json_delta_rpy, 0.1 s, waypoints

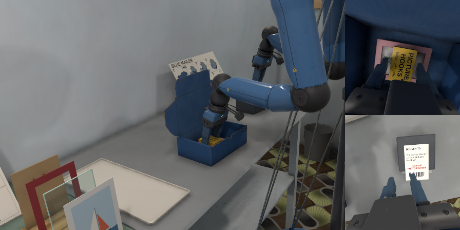R 393 -263 173, 27 0 -96, 0 -100 0, 34. L 341 183 54, 26 1 -97, 1 -100 0, 62. Base. Camera -319 1046 535, 66 -67 -33, -73 -68 -8

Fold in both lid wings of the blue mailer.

{"right": {"rotation": {"roll": 0.2, "pitch": -0.5, "yaw": 0.0}}, "left": {"position": {"x": 1.0, "y": 0.3, "z": 11.8}}, "base": {"forward": -0.3, "left": -0.2, "turn_left": 0.0}}
